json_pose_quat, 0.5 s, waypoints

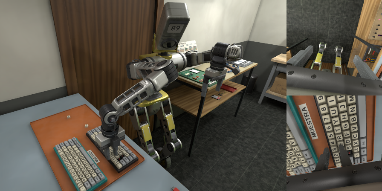R 330 -512 45, 0 0 -100, -12 99 0, 27. L 398 14 243, 0 0 -100, 0 -100 0, 110. Base. Camera 822 -720 619, -71 52 -47, 57 82 4
{"right": {"position": [0.330, -0.512, 0.045], "rotation": [0.000, 0.058, -0.998, 0.000], "gripper": 0.027}, "left": {"position": [0.398, 0.014, 0.243], "rotation": [0.001, 1.000, 0.001, 0.000], "gripper": 0.110}, "base": [0.000, 0.000, 0.000]}

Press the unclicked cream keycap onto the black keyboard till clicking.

{"right": {"position": [0.330, -0.512, 0.049], "rotation": [0.000, 0.063, -0.998, 0.000], "gripper": 0.022}, "left": {"position": [0.398, 0.013, 0.243], "rotation": [0.001, 1.000, 0.006, 0.000]}}
